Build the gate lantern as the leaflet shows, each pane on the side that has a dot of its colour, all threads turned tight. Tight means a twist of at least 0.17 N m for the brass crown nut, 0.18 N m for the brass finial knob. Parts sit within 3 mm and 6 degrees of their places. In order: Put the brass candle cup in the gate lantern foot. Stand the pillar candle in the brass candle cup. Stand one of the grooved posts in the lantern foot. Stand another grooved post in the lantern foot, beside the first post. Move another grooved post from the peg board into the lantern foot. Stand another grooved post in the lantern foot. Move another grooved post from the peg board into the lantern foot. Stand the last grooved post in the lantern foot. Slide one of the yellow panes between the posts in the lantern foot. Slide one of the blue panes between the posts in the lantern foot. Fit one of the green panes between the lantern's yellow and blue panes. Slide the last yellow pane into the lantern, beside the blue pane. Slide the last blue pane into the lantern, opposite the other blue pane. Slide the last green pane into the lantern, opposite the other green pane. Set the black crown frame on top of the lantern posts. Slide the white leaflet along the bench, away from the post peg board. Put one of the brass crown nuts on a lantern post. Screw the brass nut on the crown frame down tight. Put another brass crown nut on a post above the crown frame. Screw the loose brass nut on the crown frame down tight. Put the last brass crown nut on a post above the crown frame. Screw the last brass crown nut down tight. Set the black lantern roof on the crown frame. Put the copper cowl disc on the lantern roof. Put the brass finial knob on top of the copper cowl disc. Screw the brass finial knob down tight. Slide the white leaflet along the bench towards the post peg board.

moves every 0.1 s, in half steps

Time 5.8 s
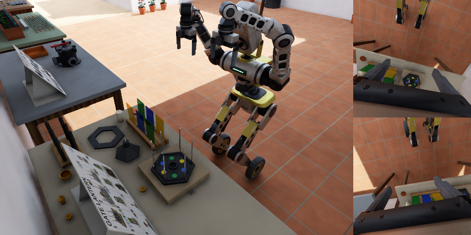C538 R510626561500600500565500424110e522596628 L549613500500600500565500424110e614589508

hold
R500494500 L500494500
R500480500e500482500 L500480500e500482500
R500464500e500464500 L500464500e500464500
R500456500e500456500 L500456500e500456500
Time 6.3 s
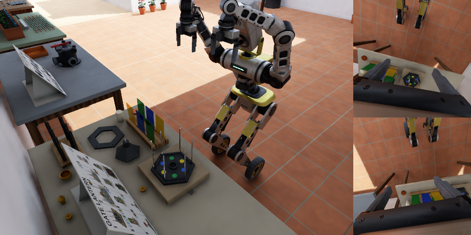C538 R510620561500600500565500424110e522592627 L549608500500600500565500424110e614585508

R500456500e500458500 L500456500e498458500
R500464500e498460502 L500464500e502458500
R500480500e498474502 L500480500e504470499
hold
hold
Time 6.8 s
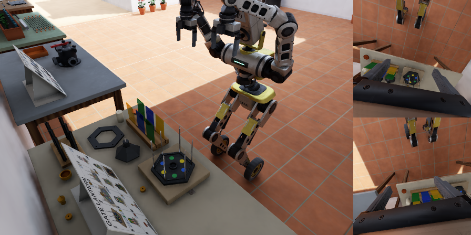C538 R510614561500600500565500424110e521584628 L549602500500600500565500424110e614576508

hold
hold
hold
B503500497
B512500489
B525500477
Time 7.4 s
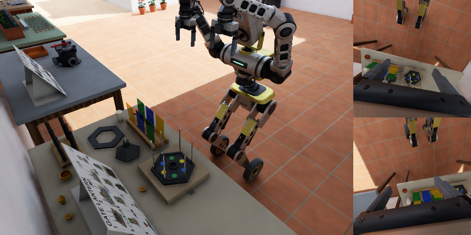C538 R507614561500600500563500422110e521584628 L546601499500600500563500422110e612577507

R496502499 L496502499 B537499466
B547498457
L496500501 B555497450
B560497444
R498500500 B564497441
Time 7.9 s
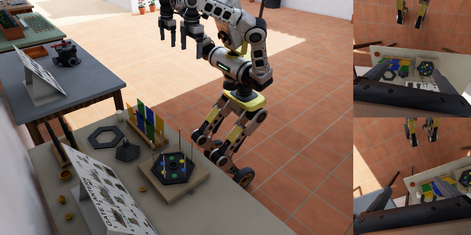C538 R485614563500600500550500413110e509584627 L513601496500600500550500414110e578577493

B565496440
B564496441
B560497444
B554498450
B546498458
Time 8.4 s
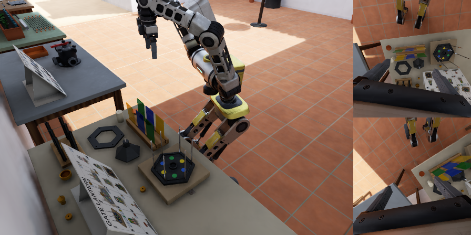C538 R454614572500600500529500404110e493584628 L466602500500600500529500404110e532577482

B536498467
B524499477
B512500488
R504498497 L506498499 B503500499
B500500509
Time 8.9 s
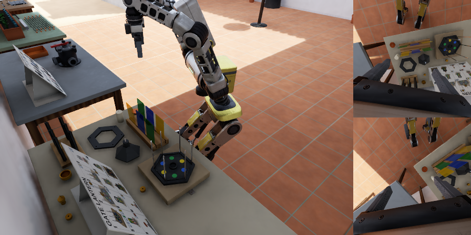C538 R447614575500600500524500403110e487584629 L455601503500600500524500403110e516577481

B502500519
B504500528
L497502496 B505501536
B506501544
R500500498 L502500498 B507500552
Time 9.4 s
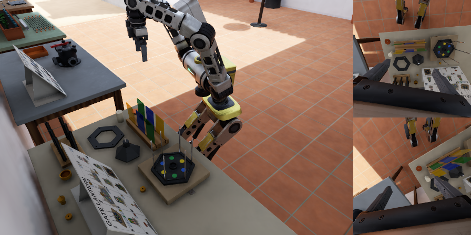C538 R442614561500600500536500407110e477584622 L460601490500600500536500407110e523577478

B508500559
B509500565
R502500498 B509501570
B509501575
L502500500 B510501578
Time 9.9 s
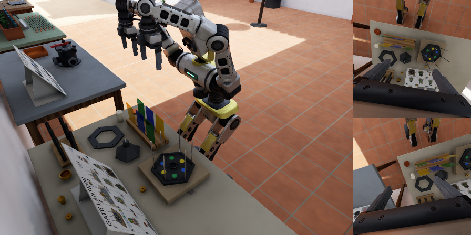C538 R438614532500600500559500419110e457584601 L473601469500600500559500419110e537577473

B510500581
B510501582
B510501582
B510501581
B510500580
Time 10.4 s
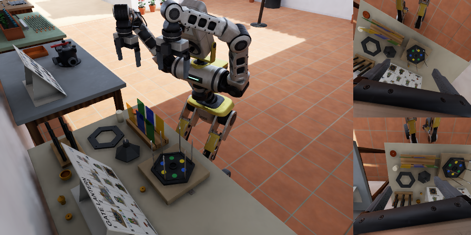C538 R442614502500600500579500439110e440584569 L493602450500600500579500439110e555577472

B510500577
B509501573
B508501568
B508501562
B507500555
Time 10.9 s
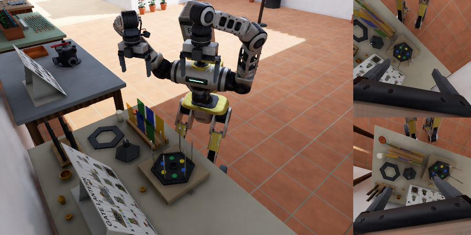C538 R455614472500600500593500464110e434584539 L519601438500600500593500464110e571577476

R498500500 B506500548
B505500541
B504500532
L498500500 B503500523
R498500502 B502500514
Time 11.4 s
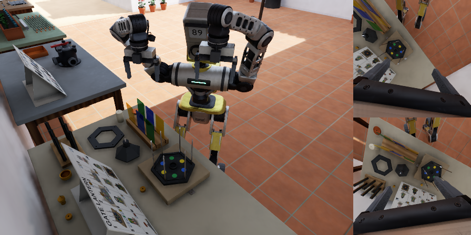C538 R463614462500600500597500475110e434584523 L530602435500600500597500475110e578577480

L498500500
hold
hold
hold
R498502498500500500462 L504502499
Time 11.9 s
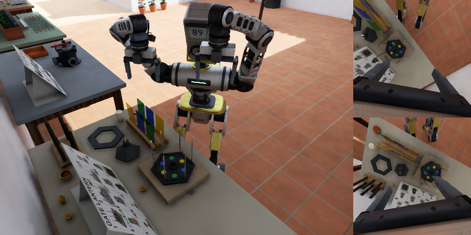C538 R463614461500600500597500476110e434584522 L531602435500600500597500476110e579577480

R480508491498504500500e485512495 L518512499498492502500
R460516481496508501500e469526487 L538524497495484507500e569500501
R438524471496512501500e458538481 L562538497494478509500e609510494
R422530464494516503500e459538485 L580548493492472512500e629526492
R407536458493518503500e464534494 L592556493488466514500e641546492
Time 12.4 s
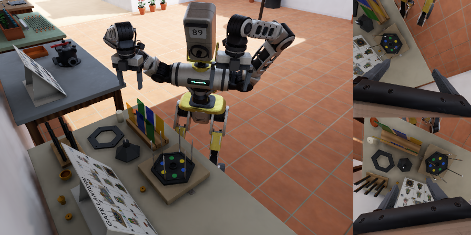C538 R448620454499600496594500466072e426591519 L546611434493600494600507495110e600579479

R396538454491520504500e471530495 L599560494486464513500e644568489
R393540451491520504500e474528493 L602562493486462513500e636586489
R391542451491520506500e479526488 L604564491486462511500e624602489
R391542451491520506500 L606564490483462509500e609616494
R391540451491520506500e481536473 L606562490483462509500e593618507
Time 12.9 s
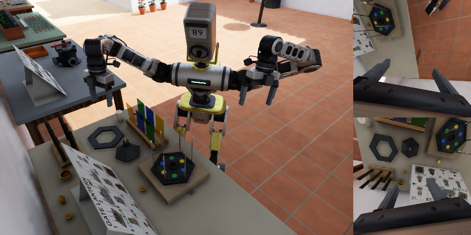C538 R419631441494599489586500449072e419599516 L574628432487596475594520528110e635603477

R391540451491520506500 L598556492485464507500e575606519
R392540453493520505500 L586550494487470505500e557596522
R391540451491520508500e497534454 L568540495491476504500e539572523
R393540451491520508500e500540447 L550528495492482501500
R394548453493520507500 L524514498
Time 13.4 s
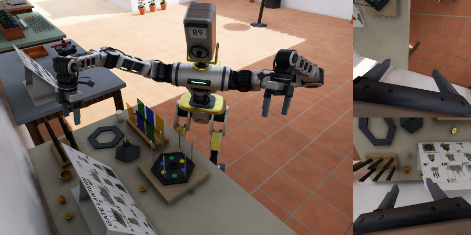C538 R393641430487598485576500435072e417608505 L592638430490592463585528545110e649626483

R400556456493520507500 L508504501500498500500
R422578462493516505500
R444598472495510505500
R460612481497506505500 L498500500
R471618485496506503500
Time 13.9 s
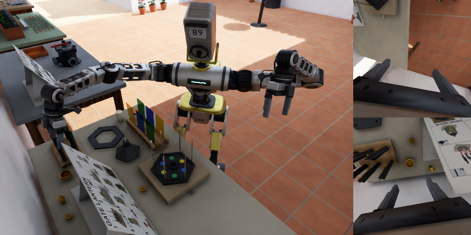C538 R373667421481597483567500426072e418622494 L593639430490592462584528546110e649627483

R479620488
R484618491498502502500
R489608494498502502500
R489594496
R491574496498502500500
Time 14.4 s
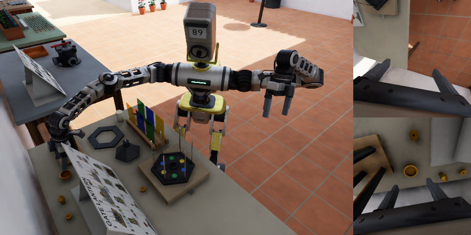C538 R369696419479596482565500424072e415635493 L593639430490592462584528546110e649627483

R493554495
R498528498
R500508500
hold
hold
R500516500
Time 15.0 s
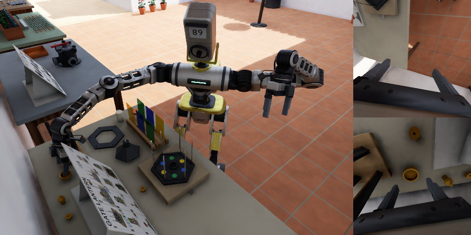C538 R368701419479596482565500424072e415639491 L593639430490592462584528546110e649627483

R498532500
R498546498
R500546498
R500540500
R498528500
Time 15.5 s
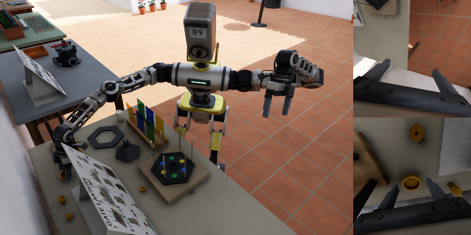C538 R368710419479596482565500424072e416645490 L593639430490592462584528546110e649627483

R498516500
hold
hold
hold
R500500500500502500460
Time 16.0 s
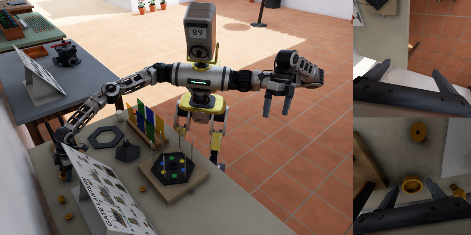C538 R368713419479596482565500424072e417647489 L593639430490592462584528546110e649627483

R500500500500502500460
R500500500502500500460
R500500500500500500490
R502500500500500500490
R500500502500500500490
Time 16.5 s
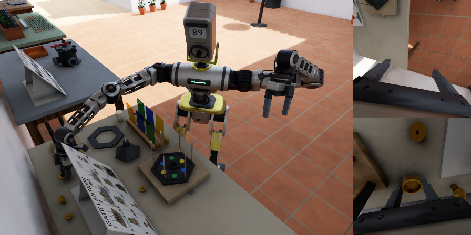C538 R368713419479596482564500423049e417647489 L593639430490592462584528546110e649627483

R500500500
hold
hold
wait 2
R500476500
R502450500
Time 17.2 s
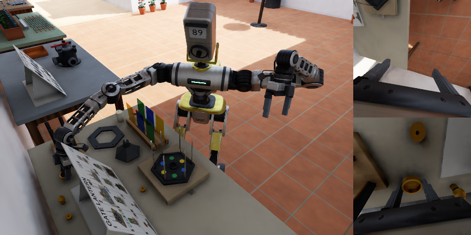C538 R368712419479596482565500424049e417646489 L593639430490592462584528546110e649627483

R505422503500498500500
R511404504
R515386505500496500500
R520378507500496500500
R526378509500494500500
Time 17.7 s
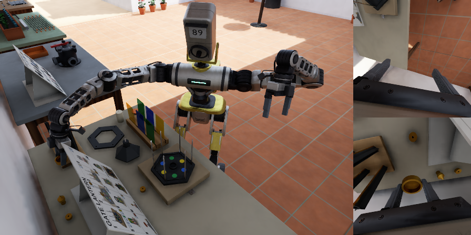C538 R371685420479596482567500425049e414631495 L593639430490592462584528546110e649627483

R535382512500492500500
R550388517500488500500
R567398520502484500500
R586420525502480500500e495454548
R603442528500476498500e489464553
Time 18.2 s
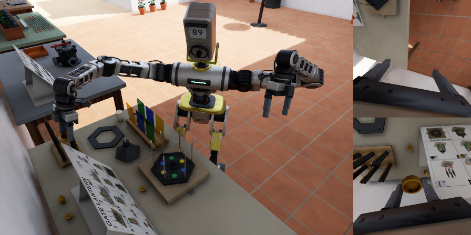C538 R384659424481596480574501433049e412617506 L593639430490592462584528546110e649627483

R613472530500472498500e486482554
R621494528502468500500e489492537
R626504523502466500500e493496526
R630504521500466498500e499494514
R629506517500466498500e504490501
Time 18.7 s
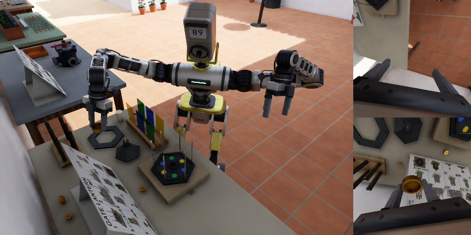C538 R419654432487596475591501458049e410614515 L593639430490592463584528546110e649627483

R630504510502464498500e512486488
R631504504502462498500e518482474
R632504500502462498500e524482465
R633506494502462498500e532480453
R632506488500460498500e539480446
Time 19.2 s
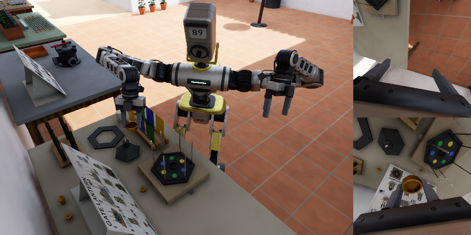C538 R454655433497596473600501491049e415609508 L593639430490592462584528546110e649627483

R629504480500458498500e546482441
R623512473500458498500e553488435
R610540467500464500500
R592570469500468500500
R570594473500474498500
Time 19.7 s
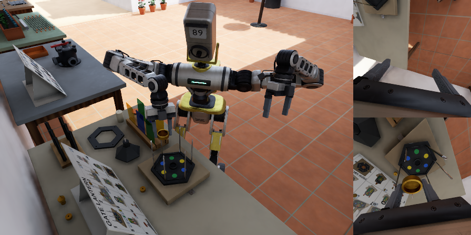C538 R482661427506596474597501524049e429608491 L593639430490592462584528546110e649627483

R551608478500482498500
R528610487500490498500e513540463
R511600494
R502580500498498500500
R498558500
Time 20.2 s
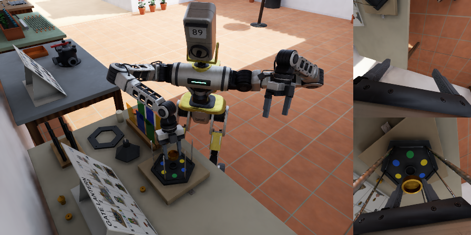C538 R492689423510596475593500536049e432618481 L593639430490592462584528546110e649627483

R498530500
R498510500
hold
hold
R500516500
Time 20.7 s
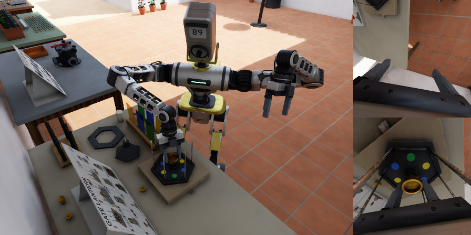C538 R492694423510596474593500536049e432620480 L593639430490592462584528546110e649627483

R500532500502502498500
R498530500
R498518500500500500500
R500514500
R500514500
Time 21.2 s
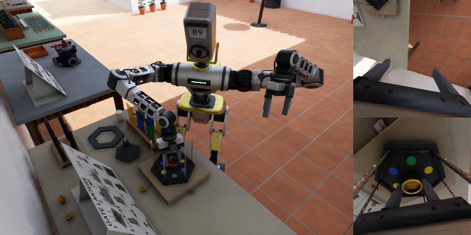C538 R492700423510596475594499535049e432624479 L593639430490592462584528546110e649627483

R500510500
R500508500
hold
R500502500
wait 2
R500502500500500500517
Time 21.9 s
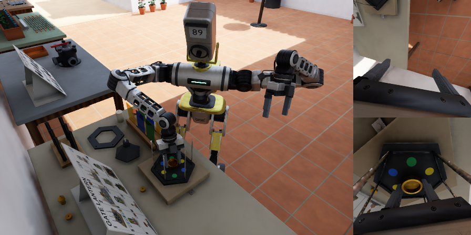C538 R492702423510596475594500535049e432624479 L593639430490592462584528546110e649627483

hold
hold
R500500500
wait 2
R500478500
R500452500e502472510
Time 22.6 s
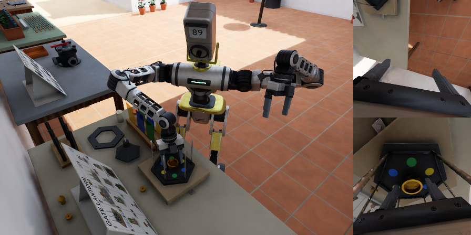C538 R492700423510596475594500535066e432624479 L593639430490592462584528546110e649627483

R500426500
R498410500
R493394503502502500500
R485386507502506502500
R474384513502510502500e494452536
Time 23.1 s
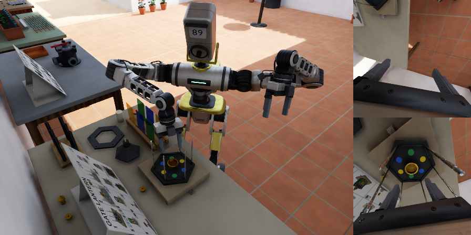C538 R490675424509596475594500533066e431613485 L593639430490592462584528546110e649627483

R459394520504514501500e489456541
R433426535509524502500e471472550
R409464545511534502500e456488557
R394496552513538502500e447504563
R391516557513540502500e445516563
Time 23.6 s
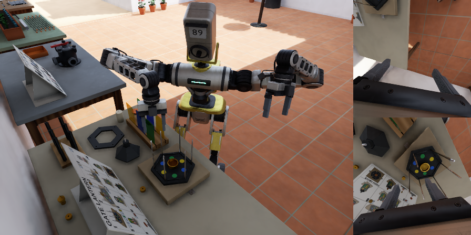C538 R470659434503598480600499510066e422607499 L593639430490592462584528546110e649627483

R395534556513540502500e446526561
R396546554512538500500e450534560
R398552552512536500500e454540559
R402552553512536498500e458542561
R402552551512536498500
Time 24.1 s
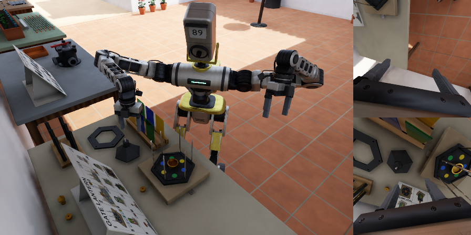C538 R442670448498600491597499474066e408617516 L593639430490592462584528546110e649627483

R404552550512536498500
R415550546510532498500
R430548537507526497500
R454546525506518499500
R476540513504510499500
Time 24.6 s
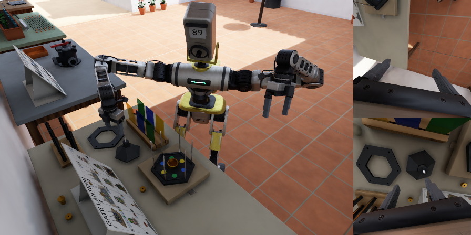C538 R422684459500600500586500450066e402628529 L593639430490592462584528546110e649627483

R493524503
hold
R500500500
hold
R500498500
R500490500e498496500 L500490500e500492498
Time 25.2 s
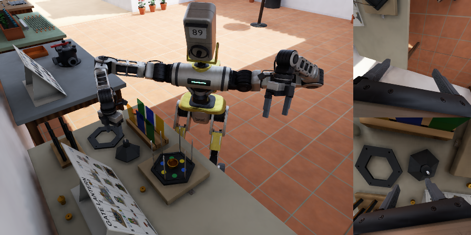C538 R421687460500600500586500448066e402630529 L593639430490592462584528546110e649627483

R500474500e498482500 L500474500e500476498
R500460500e500462500 L500460500e500460500
R500450500e500454500 L500450500e498452500
R500446500e500454500 L500446500e498450498
R500450500e500456500 L500452500e498454498
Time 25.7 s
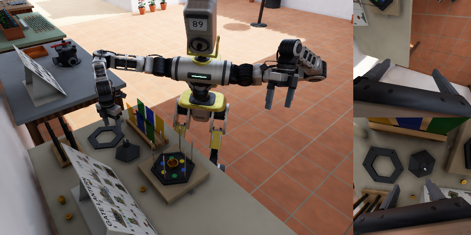C538 R421675460500600500586500448066e401620529 L593628430490592462584528546110e649617483

R500460500e500458500 L500460500e500460500
R500464500e500460498 L500462500e500462500
R500470500e500462498 L500470500e502464502
R500484500e500474500 L500484500e505478503
hold
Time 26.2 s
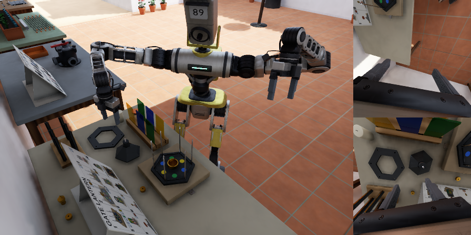C538 R421667460500600500586500448066e401610529 L593619430490592462584528546110e649607483

hold
hold
hold
hold
L500500500 B496500493
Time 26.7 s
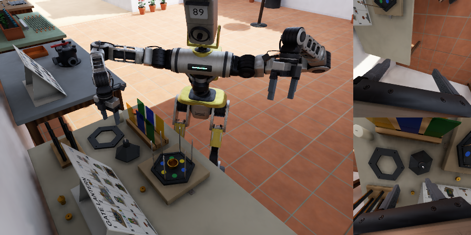C538 R421667460500600500586500448066e401610529 L593619430490592462584528546110e649607483

B488500478
R498498502 B478501460
R499498504 L498498502 B470501446
R499498504 B466502437
L498498500 B464502434
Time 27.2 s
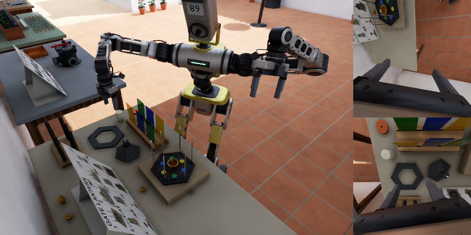C538 R413667495500600500575500434066e406611561 L577619434484592465591527530110e643607477

B466502438
B471502447
B479501461
R501502496 L502502498 B489500479
hold
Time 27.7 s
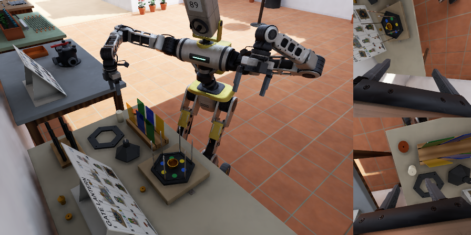C538 R412667524500600500564500423066e416611596 L565619440479592467595528516110e636607471

R499502496 L502502498
hold
hold
hold
hold
hold
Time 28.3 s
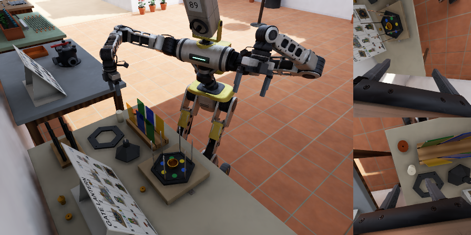C538 R412667523500600500565500424066e416611595 L565619439479592468595528517110e636607471

R500518500500500500496
R498540500
R498564502
R498576502
R498580500
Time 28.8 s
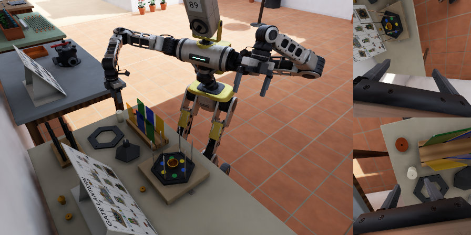C538 R412679523500600500565500424062e415614594 L565619439479592468595528517110e636607471

R498576500
R498562500
R498544500
R498524500
hold
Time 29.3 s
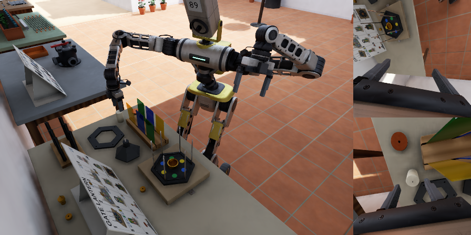C538 R411694523500600500565500424062e415617592 L565619439479592468595528517110e636607471

hold
hold
hold
R502516500e498516500
R502534498e497522496
R500546500
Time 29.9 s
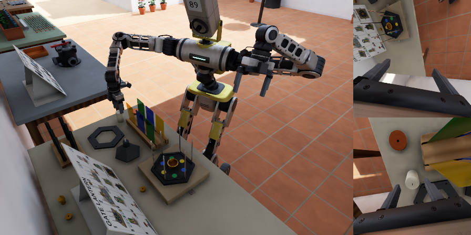C538 R411699523500600500565500424062e414620591 L565619439479592468595528517110e636607471

R500546498
R500540498
R500530500
R500516500
hold
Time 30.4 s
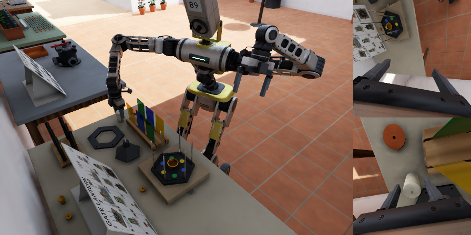C538 R411707523500600500565500424062e414622589 L565619439479592468595528517110e636607471

hold
hold
R500500500500500502460
R500500500500500502460
R500500500500498500460
R500500500500498500490
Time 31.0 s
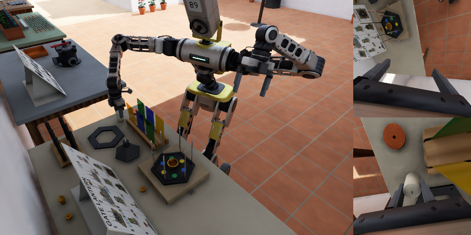C538 R411707523500600500565500424039e414622589 L565619439479592468595528517110e636607471

R500500500500500500490
R500500500500500500490
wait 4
R500476500
R502450500
R505424495
